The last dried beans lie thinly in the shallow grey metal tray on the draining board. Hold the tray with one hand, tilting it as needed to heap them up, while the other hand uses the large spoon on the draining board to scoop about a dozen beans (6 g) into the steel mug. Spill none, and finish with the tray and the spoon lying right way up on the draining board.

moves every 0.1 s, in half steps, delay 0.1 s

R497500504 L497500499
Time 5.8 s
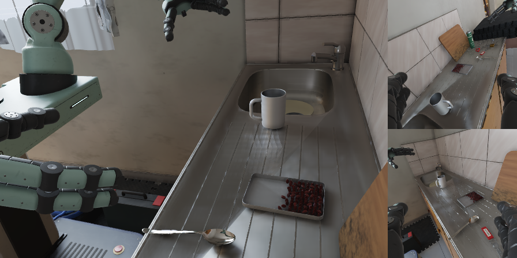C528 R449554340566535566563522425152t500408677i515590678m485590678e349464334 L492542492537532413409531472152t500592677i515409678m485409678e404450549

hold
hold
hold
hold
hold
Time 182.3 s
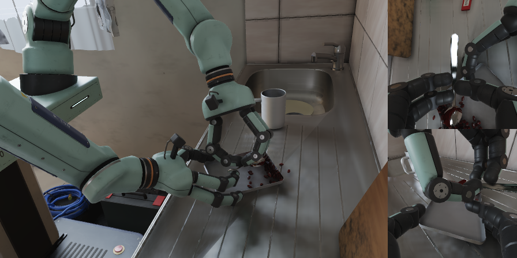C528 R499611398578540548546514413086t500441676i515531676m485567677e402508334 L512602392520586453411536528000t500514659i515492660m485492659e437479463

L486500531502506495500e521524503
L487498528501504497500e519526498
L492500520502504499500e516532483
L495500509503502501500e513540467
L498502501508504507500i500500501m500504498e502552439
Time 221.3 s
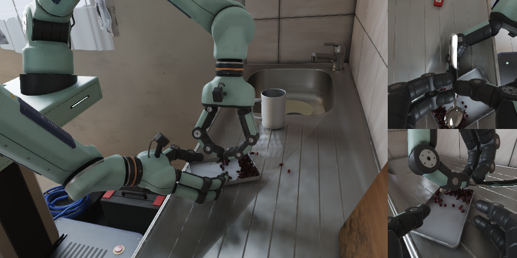C528 R491611401578540548546515413077t500449676i515549678m485550678e400506333 L502601398487594468405497530000t500513658i515492660m485493659e436487454

hold
hold
L496496502
Rt500498500i500502500m500501500 L496490502
R495498504t500495500i500505500m500505500 L498482501
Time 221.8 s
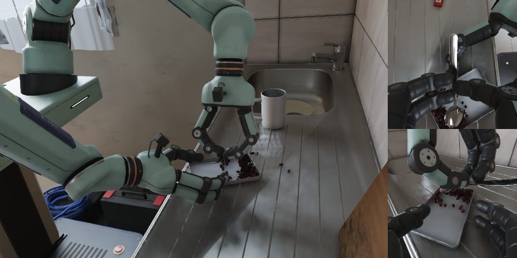C528 R491611401578540548546515413078t500449676i515549678m485550678e400506333 L502600398487594468405497530000t500513658i515492660m485493659e435486454

R495494504t500491500i500509500m500508500 L498476501
R494490505t500489500i500511500m500511500 L502472499496498500500
R492488506497502499500t500489500i500512500m500511500 L505470497493496499500
R491490509496504497500t500489500i500512500m500512500 L512472497488494499500
R491492513496506495500t500488500i500512500m500512500 L514472493486494498500
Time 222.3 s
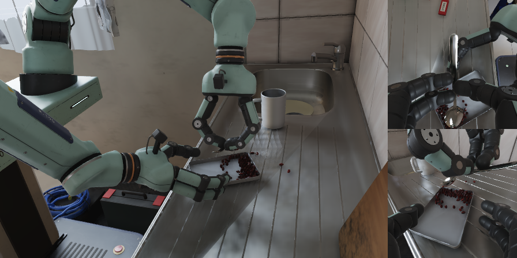C528 R490608401579541546545514412106t500435676i515564678m485564678e400503335 L504593397488592463404499528000t500513658i515492660m485493659e435482457

R492496515494508496500t500490500i500509500m500510500 L518476491484494499500
R491500513492510497500m500506500 L519474489482492500500t500497499i500503499
R489502514492510497500 L518478491484492499500
R489502514493510495500 L512480492487494500500
R491502513493510495500i500501500 L509486496488494499500
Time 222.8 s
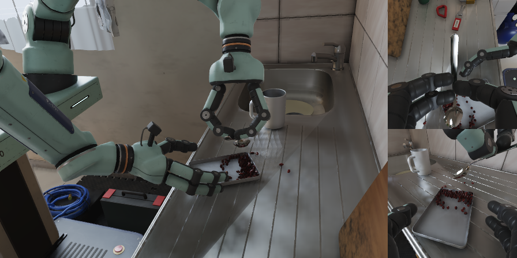C528 R489608404583541538539507408125t500425676i515573678m485573678e404501340 L509587394491587452403502522000t500512658i515493660m485493660e438481462

R491502513491510495500 L505490497
R491502513492510497500 L500496500496498500500
R489502514494510496500
R489502514493510495500e526520521
R491502513491510495500
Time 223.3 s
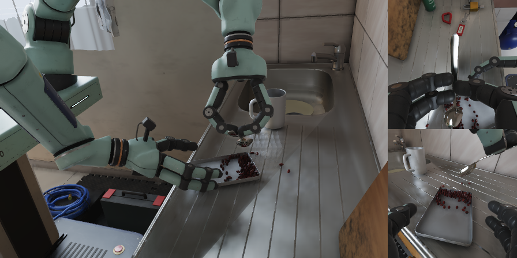C528 R487608406587540528530500405126t500425676i515573678m485573678e409501347 L510586393492585447402503520000t500512659i515493660m485493660e439480465

R491502513491510495500
R491504513493510495500
R489504514494508496500
R490502512494508496500e526506539
R492502511494508496500e525500543
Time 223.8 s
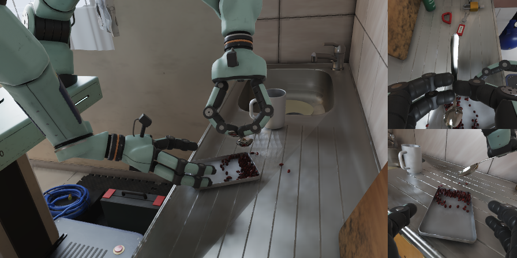C528 R486608409591538518522493403126t500425676i515573678m485573678e415503354 L510586393492585447402503520000t500512659i515493660m485493660e439480465

R494502510495506498500e519502535
R495504504e510506515
R496506502
R499514503
R502520504
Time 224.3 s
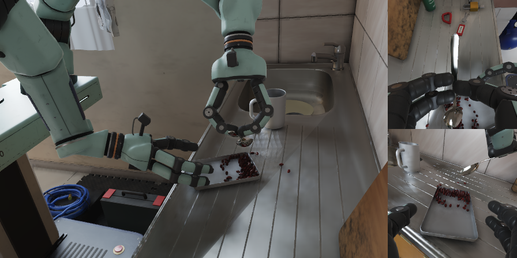C528 R485609410591538514519490402126t500425676i515573678m485573678e419503362 L510586393492585447402503520000t500512659i515493660m485493660e439480465

R502524504
R501524502
R499522503
R499518503
R497514504
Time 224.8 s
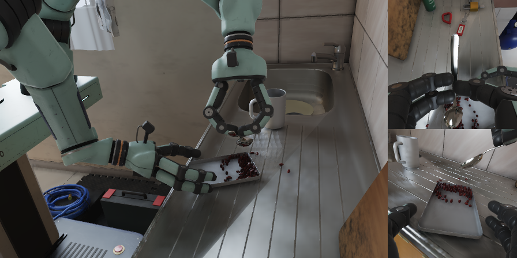C528 R487615410592538514519490402126t500425676i515573678m485573678e422508363 L510586393492585447402503520000t500512659i515493660m485493660e439480465

R496508502
hold
hold
hold
hold
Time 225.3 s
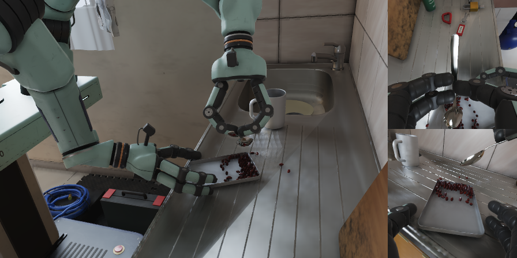C528 R487615410592538514519490402126t500425676i515573678m485573678e422508363 L510586393492585447402503520000t500512659i515493660m485493660e439480465

R496504502 Lt500497498i500501500
hold
hold
hold
Rt500501501
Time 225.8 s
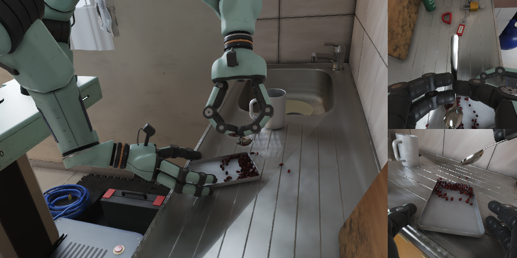C528 R487616410592538514519491402126t500425676i515573678m485573678e422509362 L510586393492585447402503520000t500512659i515493660m485493660e439480465

Li500502498
hold
R496502502
hold
Rt500501500
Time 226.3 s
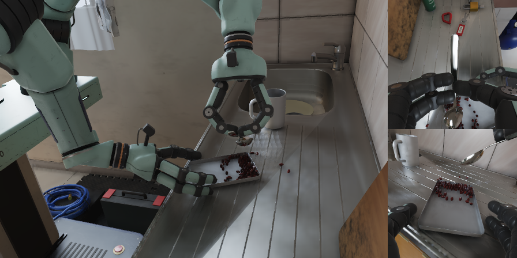C528 R486615410591538514519491402126t500425677i515573678m485573678e422509362 L510586393492585447402503520000t500512659i515493660m485493659e439480465

hold
Rt500503500i500498500m500497500
R496502500t500506500i500494500m500494500
R497502499t500509500i500491500m500491500
Rt500510500i500489500m500489500
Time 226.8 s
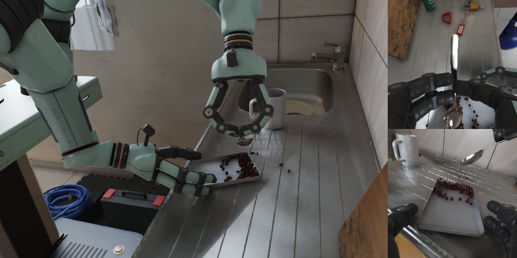C528 R486615409591538514519490402116t500430677i515568678m485568678e422508362 L510586393492585447402503520000t500512659i515493660m485493659e439480465

Rt500508500i500489500m500489500
Rt500506500i500488500m500488500
Rt500493500i500488500m500501500
Rt500503500i500496500m500494500
Rt500517501i500491500m500485501
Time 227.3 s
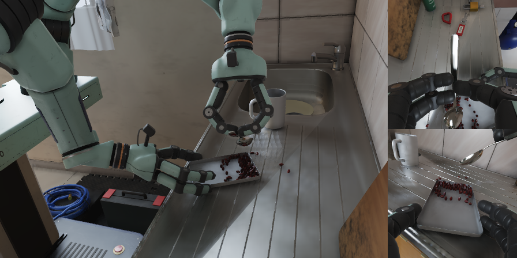C528 R487615409591538514519490402103t500432677i515553678m485562678e422508362 L510586393492585447402503520000t500512659i515493660m485493659e439480465

Rt500531499i500484499m500476499
Rm500475499
Rt500532496i500482497m500466496
Rt500531496i500487497m500461496
Rm500459496
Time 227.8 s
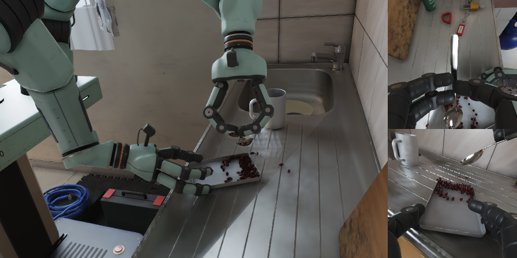C528 R487616409591538514519490402085t500441677i515532676m485566677e422508362 L510586393492585447402503520000t500512659i515493660m485493659e439480465

hold
Rt500527497i500500501m500463498
Rt500525497i500502501m500464498
Rt500524498i500503501m500465498
Rt500522498m500465498
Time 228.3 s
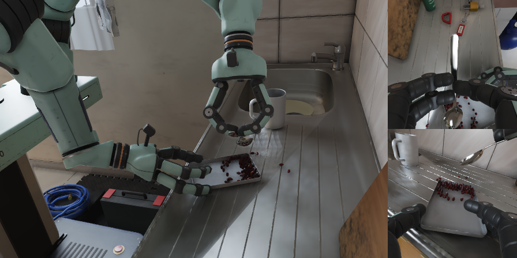C528 R487616409591538513519490402084t500441677i515529676m485566677e422508362 L510586393492585447402503520000t500512659i515493660m485493659e439480465

Ri500502500m500466498
Rt500521498i500502500
Rm500464498 Li500502500
Rm500462497
hold
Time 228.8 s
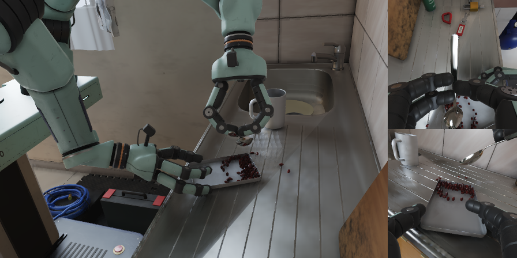C528 R487616409592538513519490402085t500441677i515532676m485566677e422508362 L510586393492585447402503520000t500512659i515493660m485493659e439480465

Rt500523498i500499500m500461497
hold
hold
Rm500463497
Rm500464498
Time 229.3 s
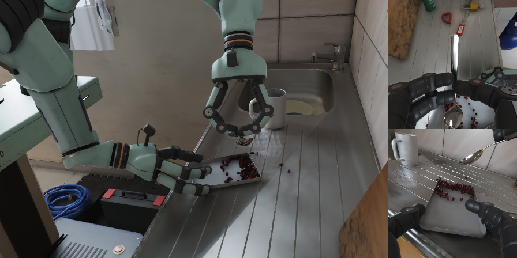C528 R487616409591538513519490402085t500441676i515531676m485566677e422508362 L510586393492585447402503520000t500512659i515493660m485493659e439480465

hold
hold
hold
hold
hold
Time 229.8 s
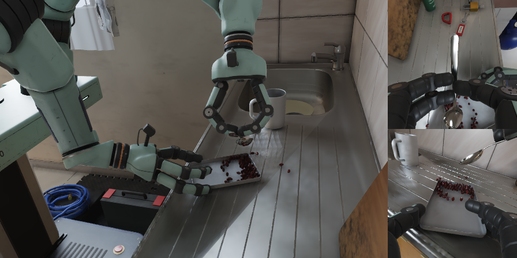C528 R487616409591538513519490402085t500441676i515531676m485566677e422508362 L510586393492585447402503520000t500512659i515493660m485493659e439480465

hold
hold
hold
hold
hold
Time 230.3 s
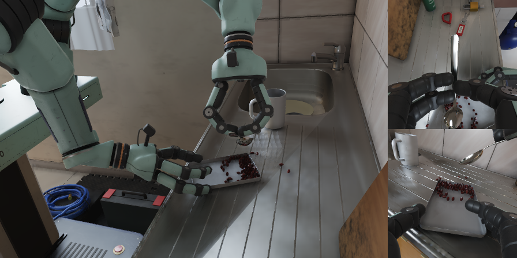C528 R487616409591538513519490402085t500441676i515531676m485566677e422508362 L510586393492585447402503520000t500512659i515493660m485493659e439480465

hold
hold
hold
hold
hold
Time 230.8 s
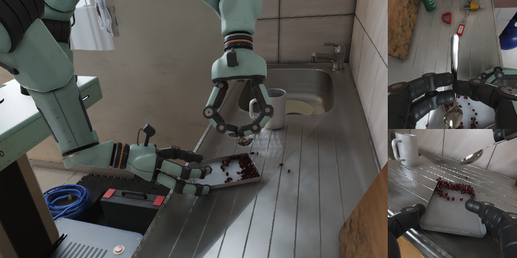C528 R487616409591538513519490402085t500441676i515531676m485566677e422508362 L510586393492585447402503520000t500512659i515493660m485493659e439480465

hold
hold
hold
hold
hold
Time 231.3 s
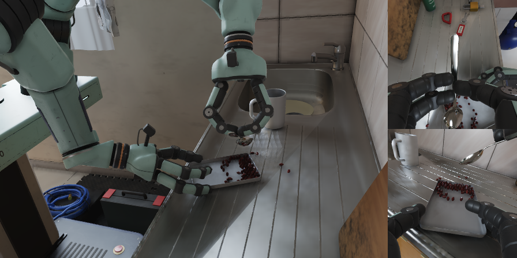C528 R487616409591538513519490402085t500441676i515531676m485566677e422508362 L510586393492585447402503520000t500512659i515493660m485493659e439480465

hold
hold
hold
hold
hold
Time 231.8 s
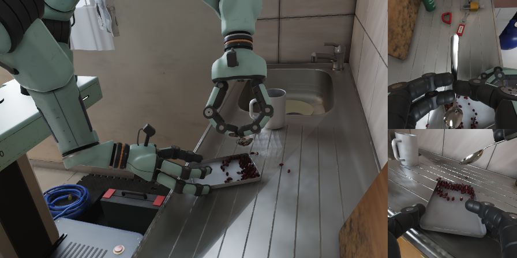C528 R487616409591538513519490402085t500441676i515531676m485566677e422508362 L510586393492585447402503520000t500512659i515493660m485493659e439480465

hold
hold
hold
hold
hold
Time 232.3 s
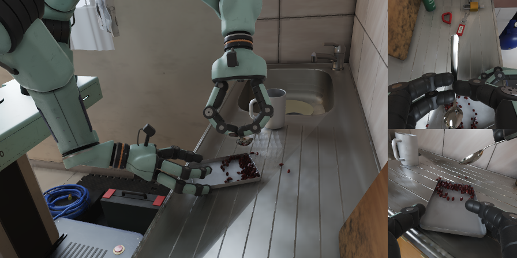C528 R487616409591538513519490402085t500441676i515531676m485566677e422508362 L510586393492585447402503520000t500512659i515493660m485493659e439480465

hold
hold
hold
hold
hold
